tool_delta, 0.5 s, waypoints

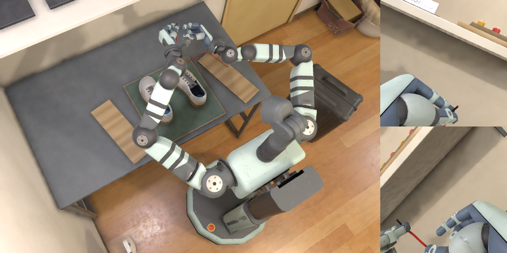R 42 1061 786, -99 -13 -11, -11 0 99, 9, tips 13 24 105, 13 54 105, 5 37 62, -9 33 55. L 10 1016 775, 45 27 85, 88 1 -47, 0, tips 11 -35 106, 14 -45 106, 5 -38 54, -8 -36 48. Base. Camera 2260, 6 94 35, 100 -6 0

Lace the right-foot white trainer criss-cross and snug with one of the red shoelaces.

R495496532500500500501t500500500i500501500m500500499r500500500 L500499500500500501501t502488496i502510497m500500500r500500501 B500500500
